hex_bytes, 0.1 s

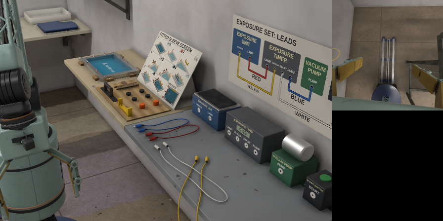R -334 737 846, 17 96 -21, -92 8 -39, 176. Base. Camera 886, 0 46 89, 100 0 0

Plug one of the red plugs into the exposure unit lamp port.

7E8806854800800800000800800800
